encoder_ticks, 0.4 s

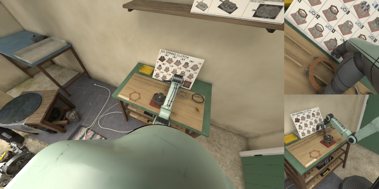R joints -1 27 86 -2 -77 -2, 730 11 55, 2 -5 -100, 100 3 2, 115, tips 19 -13 147, 31 124 150, 8 126 150, -13 48 79. Torso joints 611. Base. Camera 58 20 767, 53 25 -81, 43 -90 0
2040,2359,3030,2025,1175,2020,115,19,-13,147,31,124,150,8,126,150,-13,48,79,611,0,0,2048

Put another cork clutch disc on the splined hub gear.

2040,2349,3011,2024,1203,2022,115,19,-13,147,31,126,149,8,126,150,-13,48,79,611,0,0,2048
